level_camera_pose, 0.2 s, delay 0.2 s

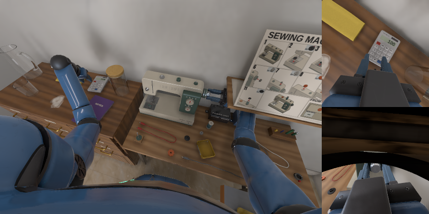R 289 552 494, -96 0 28, 27 -25 93, 39. L -471 529 595, -9 87 49, 98 0 18, 36. Base. Camera 757, 0 81 59, 100 0 0
R572638373404500528527475593039 L382632399491587549598500518036 B500500500

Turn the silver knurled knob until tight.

R572638373404500528528485595027
